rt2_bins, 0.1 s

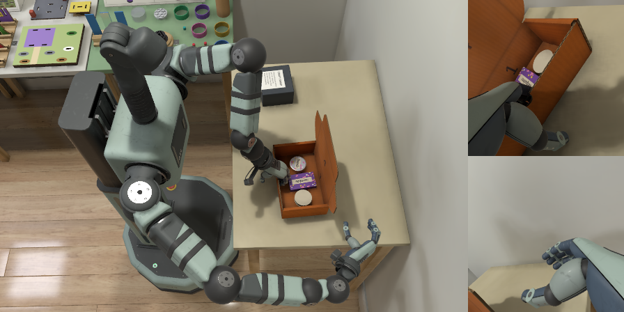R 647 -167 937, -19 96 -21, 98 19 0, 55, tips 13 6 105, 17 73 105, 4 74 106, -10 74 102. L 397 -7 819, -18 -2 -98, -98 -6 18, 46, tips 13 -9 104, 17 -66 105, 3 -68 104, -10 -70 102. Base. Camera 422 -620 2155, -11 46 -88, 99 12 -5

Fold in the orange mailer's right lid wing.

0 124 138 128 128 128 128 81 128 128 128 128 128 128 128 128 128 128 128 128 128 128 128 128 128 128 96 128 128 128 128 127 128 128 128 128 128 128 128 128 128 128
